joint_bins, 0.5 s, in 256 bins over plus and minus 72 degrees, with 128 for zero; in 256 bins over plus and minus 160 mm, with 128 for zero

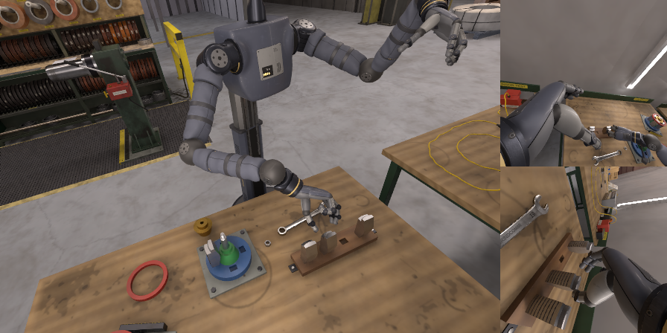R joints 26 41 -29 92 60 -45 -71, 628 -257 123, 63 -17 -76, 26 97 0, 47, tips 15 16 124, 24 78 125, 6 77 125, -10 40 66, -21 39 60. L joints 64 18 -11 92 62 -90 52, 616 96 516, -4 -80 -59, -100 7 -2, 96, tips 15 12 123, 21 -106 124, 4 -106 125, -13 -107 122, -28 -104 102. Torso joints 828. Camera 886 -656 722, -65 42 -63, 61 79 -10

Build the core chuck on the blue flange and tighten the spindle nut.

131 122 125 111 135 134 113 123 128 128 128 128 128 128 128 128 128 128 128 128 128 128 128 128 128 128 128 128 128 128 255 128 128 128 128 128 128 128 128 128 128 128 128 128 128 128 128
